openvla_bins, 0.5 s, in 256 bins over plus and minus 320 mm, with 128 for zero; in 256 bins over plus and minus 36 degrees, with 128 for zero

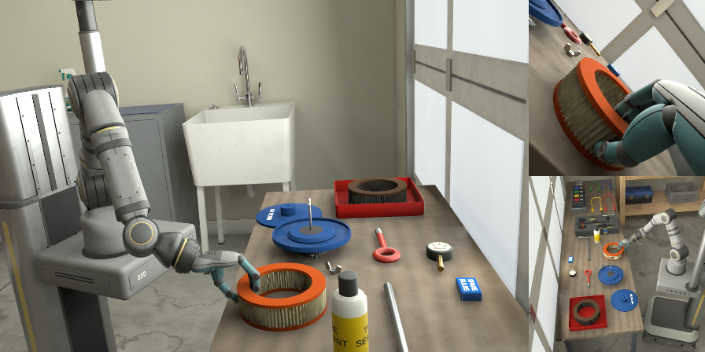R -36 216 935, 49 85 22, 87 -46 -16, 22, tips 13 19 104, 18 52 105, 3 53 105. Base. Camera 495, -8 -96 -27

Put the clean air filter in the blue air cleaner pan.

126 92 121 128 128 128 23 128 128 128 128 128 128 128 128 128 128 128 128
